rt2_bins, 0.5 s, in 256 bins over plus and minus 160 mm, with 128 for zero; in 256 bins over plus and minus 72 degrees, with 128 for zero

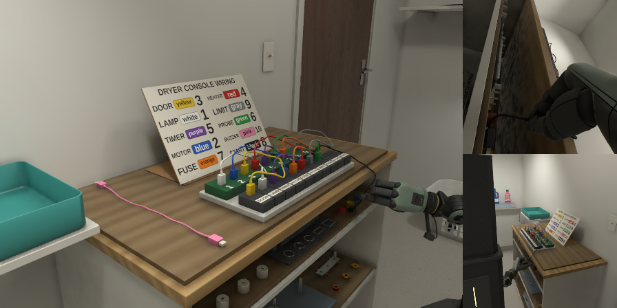R 225 -410 779, 0 -100 -7, 88 -3 47, 0, tips 22 47 149, 27 59 150, 8 52 85, -13 48 75. Base. Camera 1303 -68 1267, -74 -59 -32, -63 78 0

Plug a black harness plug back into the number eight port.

0 126 137 128 128 128 128 254 130 143 120 131 114 118 128 128 123 128 129 125 128 128 128
